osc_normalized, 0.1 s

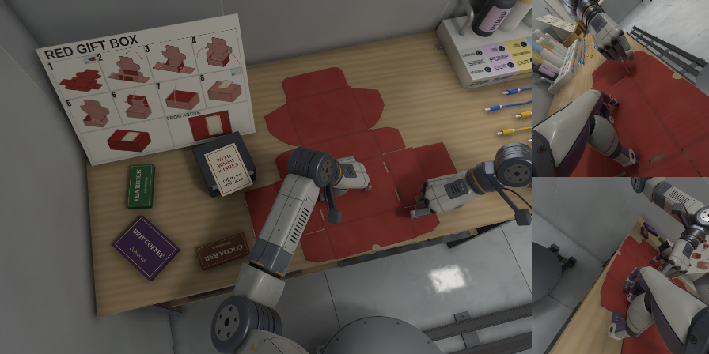R 425 -102 10, 0 7 -100, -3 100 7, 29, tips 16 16 107, 16 77 108, 6 44 74, -10 40 66, -21 39 60. L 518 74 14, 1 -1 -100, -3 100 -1, 67, tips 16 10 122, 15 -101 125, 6 -43 74, -10 -40 66, -21 -39 60. Base. Camera 251 338 921, 36 -9 -93, -23 -97 0

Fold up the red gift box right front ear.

[0.000, 0.014, -0.015, 0.000, 0.000, 0.000, 0.40, 0.000, 0.000, 0.000, 0.000, 0.000, 0.000, 0.000, 0.000, 0.000, 0.000, 0.000, 0.000, 0.000, 0.000, 0.000, 0.000, -0.002, -0.010, 0.000, 0.000, 0.000, -0.10, 0.000, 0.000, 0.000, 0.000, 0.000, 0.000, 0.000, 0.000, 0.000, 0.000, 0.000, 0.000, 0.000, 0.000, 0.000, 0.000, 0.000, 0.000]
